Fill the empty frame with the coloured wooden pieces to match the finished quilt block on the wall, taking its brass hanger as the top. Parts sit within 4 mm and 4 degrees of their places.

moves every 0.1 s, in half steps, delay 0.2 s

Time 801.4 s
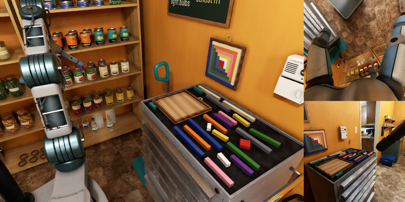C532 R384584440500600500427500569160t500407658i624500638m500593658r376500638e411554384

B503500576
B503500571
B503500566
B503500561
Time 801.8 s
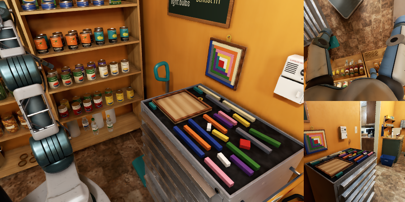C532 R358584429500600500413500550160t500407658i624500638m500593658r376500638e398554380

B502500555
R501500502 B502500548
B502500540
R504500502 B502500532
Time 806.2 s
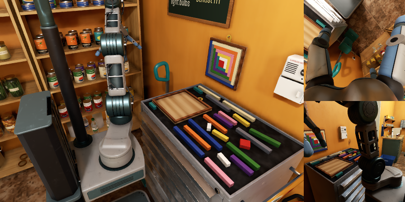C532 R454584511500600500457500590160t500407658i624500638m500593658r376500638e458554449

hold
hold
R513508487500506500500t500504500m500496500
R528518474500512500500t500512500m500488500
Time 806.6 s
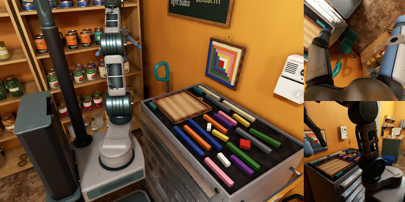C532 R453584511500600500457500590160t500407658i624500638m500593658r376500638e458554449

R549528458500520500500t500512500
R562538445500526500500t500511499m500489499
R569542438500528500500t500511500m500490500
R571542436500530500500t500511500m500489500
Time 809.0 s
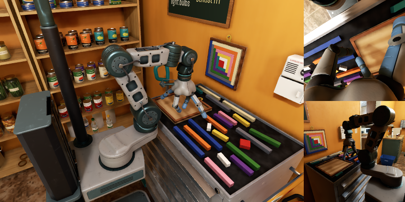C532 R537631436499600500572500570008t500486653i620500641m500513652r380500641e471556411

R573528437499532498500t500489505i505500496r495500496
R570526439499530498500i502500498r498500498
R558522450499522498500
R542514465499516498500
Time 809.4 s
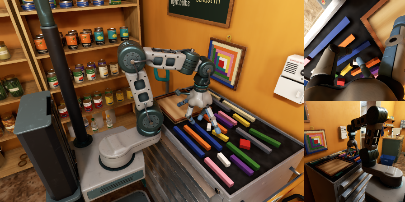C532 R553637422499600500586501551027t500477657i624500638m500523657r376500638e484554412

R521506484
hold
R500500500
hold
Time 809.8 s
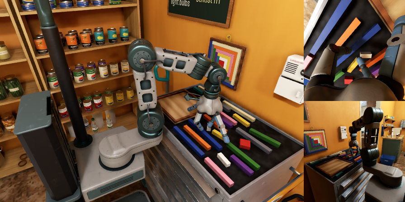C532 R558639417500600500589500545028t500477657i624500638m500523657r376500638e490553411

hold
R498502497
R496502493
R493502490502502499500
R494504492
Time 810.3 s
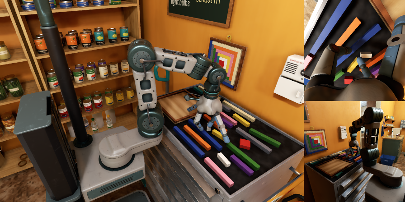C532 R558640416500600500589500545028t500477657i624500638m500523657r376500638e489553411

R497508495
R499510498
R500510500
R500510500
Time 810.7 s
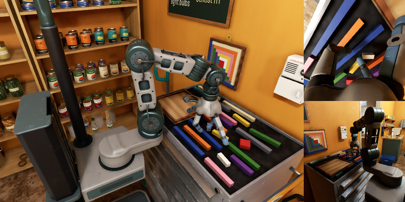C532 R557641415500600500590500544028t500477657i624500638m500523657r376500638e488553410

R500512500
R498512501
R498512501
R500510500
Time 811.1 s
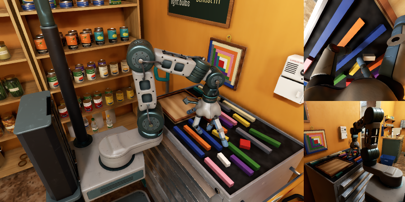C532 R557643415500600500590500544028t500477657i624500638m500523657r376500638e489553410

R502510499
R500510500
R500512500
R500512500
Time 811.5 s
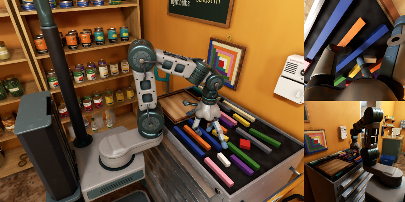C532 R557646415500600500590500544028t500477657i624500638m500523657r376500638e490553411

R500512500
R500500500
Rt500499501
hold
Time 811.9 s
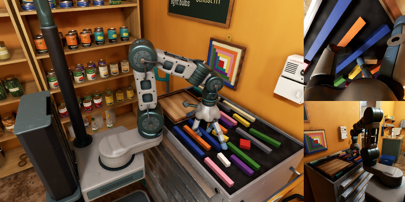C532 R557647415501600500590499544027t500477657i624500638m500523657r376500638e491553411

hold
hold
hold
R499496498t500505500m500495500
R501492497498500501500
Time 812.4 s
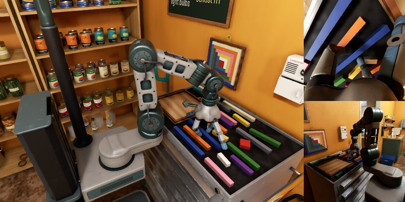C532 R557646415500600500590500544028t500477657i624500638m500524657r376500638e491553411

R502492499t500505500m500495500
Rt500505500m500495500
Rt500502499i499500501m500497499r501500501
Rt500502499i496500504m500496499r504500504
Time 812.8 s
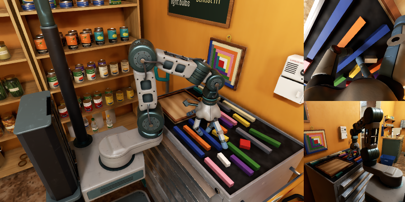C532 R557645415500600500590500544017t500482658i624500638m500518658r376500638e490553411

Rt500503499i494500505m500496498r506500505
Ri494500505r506500505
R500498500
R500480500i497500502r503500502
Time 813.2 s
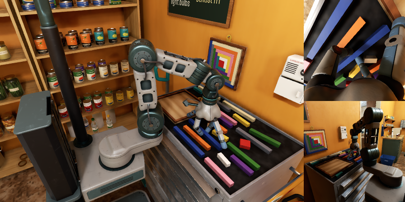C532 R557645415500600500590500544015t500484658i619500643m500517657r381500643e490553411

R498460504500498500500
R491454523500486500500
R482462548500470500500
R470476585500448500500
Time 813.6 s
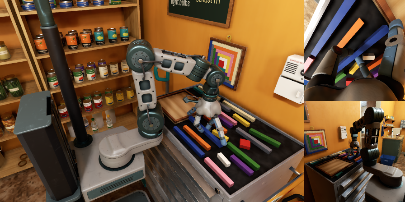C532 R556639417500600500588500548015t500484658i616500645m500517657r384500645e487553411

R460488613501430502500
R454496626501422502500
R451500628501422502500
R451500628501422502500
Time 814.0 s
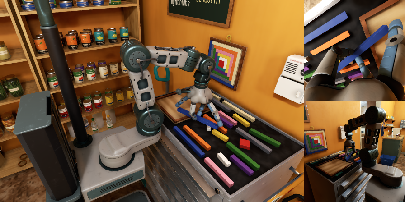C532 R549635439500600499557501582015t500484658i616500645m500517657r384500645e484553413

R452500627502422503500
R453500629502420503500
R453500629503422501500
R452502627503426501500
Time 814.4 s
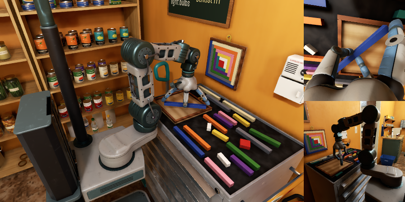C532 R538635466498600499501501600015t500484658i616500645m500517657r384500645e488553420

R454502619501434502500
R465506593501454502500
R479506562503476501500
R492504527503492501500
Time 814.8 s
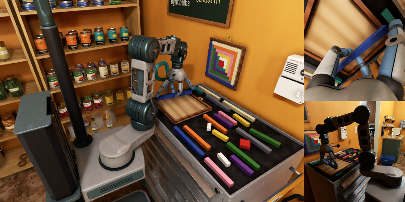C532 R529636491498600498456501590015t500484658i616500645m500517657r384500645e492554433

hold
R502500499
hold
hold
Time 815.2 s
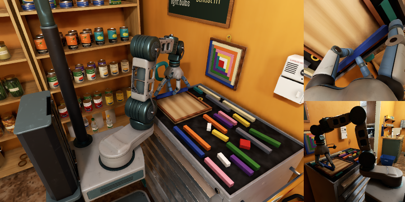C532 R528637494498600499452500588015t500484658i616500645m500517657r384500645e493554436

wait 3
R502498499
hold
hold
R500500500
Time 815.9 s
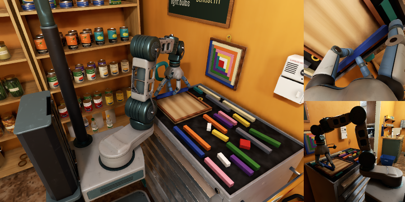C532 R528637494498600499453500588015t500484658i616500645m500517657r384500645e493554435

R497504499
R495514496500498500500
R497520495
R498520497
R503514501
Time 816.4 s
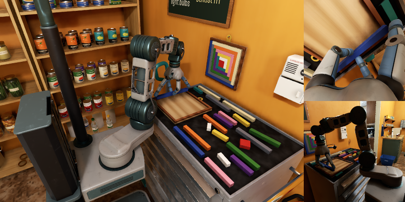C532 R528638494498600499452500588015t500484658i616500645m500517657r384500645e493554435

R504508502
R507502503
R503500501
R500504500501500497500
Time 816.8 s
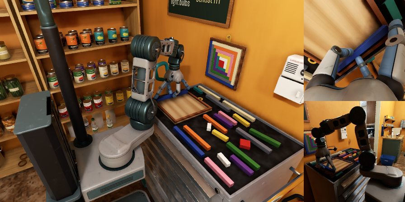C532 R528641494498600499452500588015t500484658i616500645m500517657r384500645e493554436

R499508498502500496500
R499508498502500496500
R499506498
R497506499
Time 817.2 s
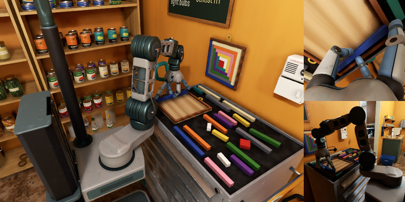C532 R528642494500600500452500588015t500484658i616500645m500517657r384500645e493554436

hold
R500500500
hold
hold
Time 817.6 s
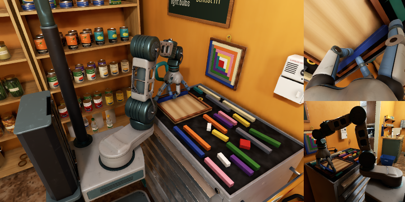C532 R528643494500600500452500588015t500484658i616500645m500517657r384500645e493554436

R500498500t500501499m500498499
R500494500t500500499m500499500
R500490500t500498500m500502500
R500490500500502500500t500496500m500504500
R498492501t500493500i502500498m500507499r498500498
R496496508i505500496m500504500r495500496
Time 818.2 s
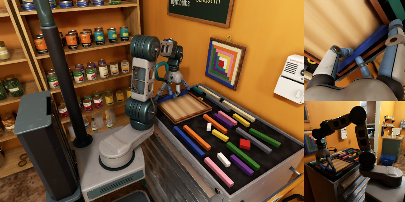C532 R528642494500600500452500588017t500482657i616500645m500519658r384500645e492554435

R491498515t500497500i506500495r494500495
R487500523
R486502526i504500497r496500497
R488502522
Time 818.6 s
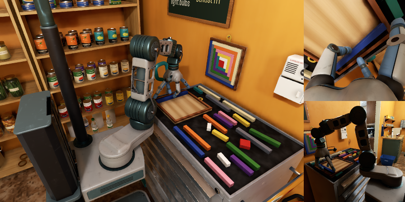C532 R527641496500600500453500588028t500476657i620500641m500523657r380500641e492554437

R492500513
Rt500501500i501500499r499500499
hold
R500502500
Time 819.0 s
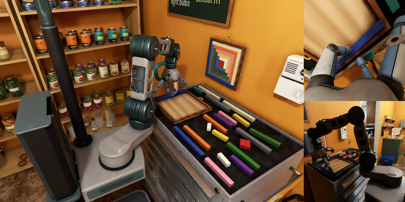C532 R525641500500600500453500588029t500476658i624500639m500523657r376500639e492555439

Rt500501500
hold
hold
hold
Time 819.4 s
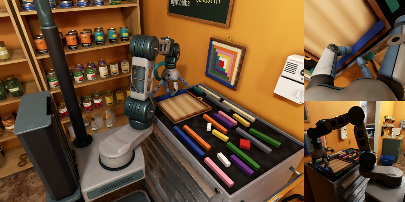C532 R525641500500600500453500588027t500477657i624500638m500523657r376500638e492555440

R504500488
R506500477
R492500474
R473498477
R461498480
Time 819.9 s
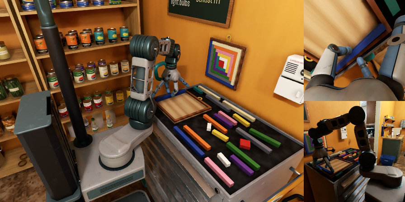C532 R525641497500600500453500588027t500477658i624500638m500523657r376500638e491554436

R461500480e470494477
R465500480500500500500
R468500485
R476500499
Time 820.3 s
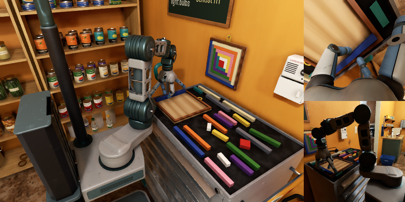C532 R519641493500600500452500588027t500477658i624500638m500523657r376500638e487553432

R484502515
R491502515
hold
hold
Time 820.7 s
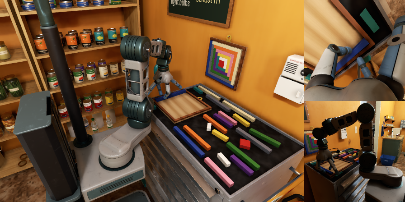C532 R513641493501600500453500588027t500477658i624500638m500523657r376500638e484553431

Rt500499500
Rt500501499m500498499
R504496495t500504498i497500502m500494497r503500502
R505490489t500501500i500500501m500499500r500500501
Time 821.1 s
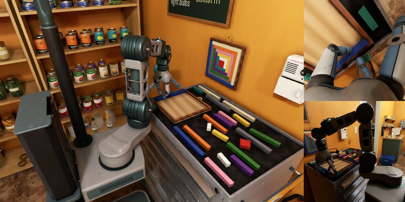C532 R513641494500600500452500588027t500477657i624500638m500523657r376500638e484553431

R505480482500504500500t500503499i499500501m500496498r501500501
R507472471500514500500t500505498i496500503m500491497r504500503
R517476438497534499500t500508496i493500506m500488494r507500506
R528484400494554499500t500497501i502500498m500504502r498500498
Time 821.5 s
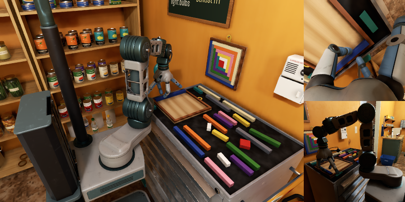C532 R514638490501600500456500590018t500481656i622500640m500518655r378500640e483553427

R534492377494564499500t500494503
R535496371493568500500
R535500369491570501500
R535502369491572501500
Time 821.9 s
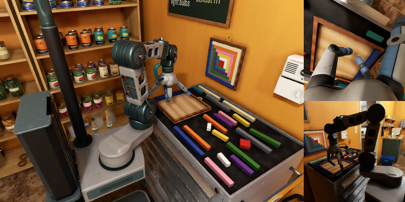C532 R520635466500600497499503600023t500478657i623500639m500520657r377500639e477554413

R537502368492570503500e468514473
R537500368492570503500
R538500369493570504500
R538502369493570504500
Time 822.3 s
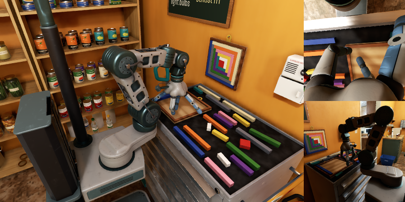C532 R528635438496600493549508587025t500478657i624500638m500521657r376500638e470558406

R537508370493566504500
R535516379493558504500
R526522409495538503500
R516524441497520502500
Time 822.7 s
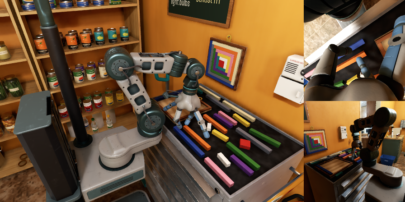C532 R535637411489599494583512555025t500478657i624500638m500521657r376500638e472557406

R507516474
R502506492
hold
hold
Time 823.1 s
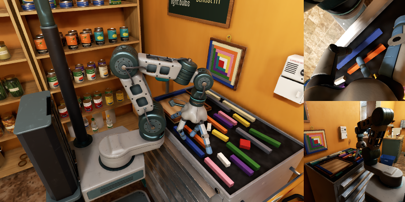C532 R537640403487599494587514547025t500478657i624500638m500521657r376500638e475556406

R503510501
R503520501
R500524500
R497522499
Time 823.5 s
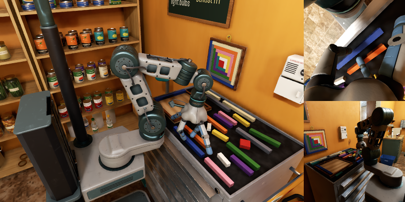C532 R537642403488599494587514547025t500478657i624500638m500521657r376500638e476556406

R497514499499500498500
hold
hold
Rm500502501
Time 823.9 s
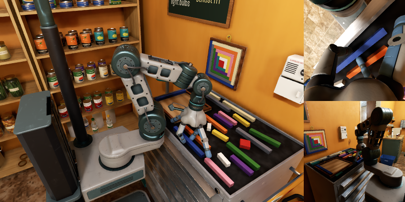C532 R536646403488599493587514547024t500478657i624500638m500521657r376500638e477556406

Rt500505500m500497501
R503500501
Rt500505500m500496500
Rt500501499
Rt500502499i498500502m500496498r502500502
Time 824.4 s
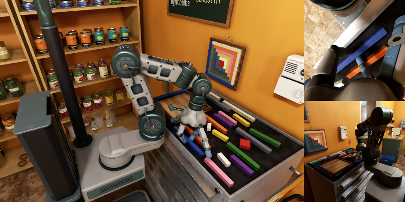C532 R537646403488599493587514547017t500482658i624500638m500518658r376500638e477556406

Rt500502499i497500503r503500503
Ri496500504r504500504
Ri495500504r505500504
Ri495500504r506500504
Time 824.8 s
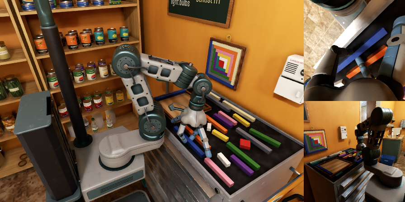C532 R537646403488599493587514547015t500483657i621500640m500517657r378500640e477556406

Rr504500503
Ri497500502r503500502
hold
hold
R498482501
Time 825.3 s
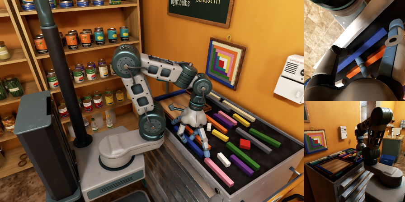C532 R537646403488599493587514547015t500483657i616500645m500517657r385500645e477556406

R498462504
R495454518
R491460537502500499500
R481472573502500496500
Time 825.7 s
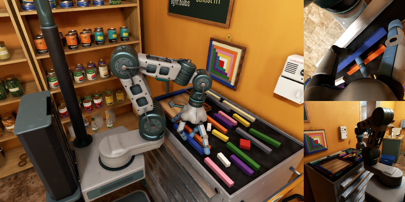C532 R536639405488599493587513547015t500483657i615500645m500517657r385500645e474557406

R470486604503500493500
R464494620504500492500
R463500622506500494500
R465500624506500494500
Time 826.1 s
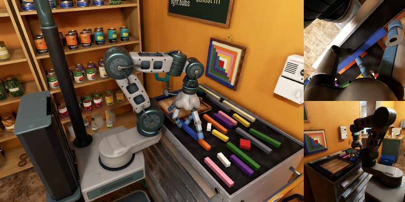C532 R531635425493600495588509547015t500483657i615500645m500517657r385500645e467558409

R466500626507500493500
R465504624507500493500
R467506613506500494500
R474510587
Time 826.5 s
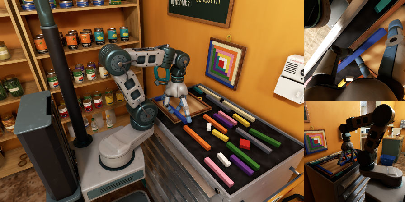C532 R525635448497600497588503547015t500483657i615500645m500517657r385500645e466557412

R485510558503500498500
R494506528
hold
hold
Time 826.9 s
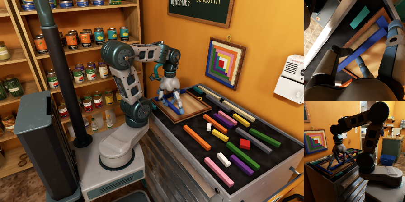C532 R520637464500600499588501547015t500483657i615500645m500517657r385500645e468555418

hold
hold
R503506498503500501500
R507510496
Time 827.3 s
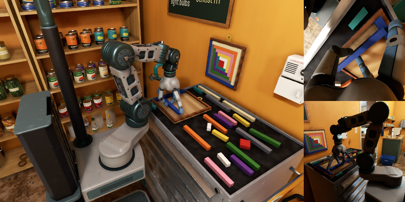C532 R520637465500600499588500547015t500483657i615500645m500517657r385500645e468555418

R505512497
R500512500
R498508504
R498502504
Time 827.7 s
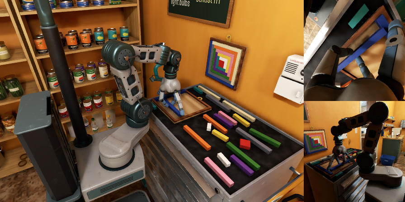C532 R521640464500600500588500547015t500483657i615500645m500517657r385500645e468554419

hold
R498502501
R500510500
R500516500
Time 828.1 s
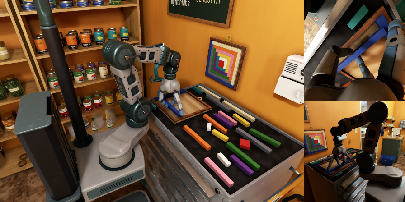C532 R521640465500600500588500547015t500483657i615500645m500517657r385500645e469554419

R500514500
R500510500
hold
hold
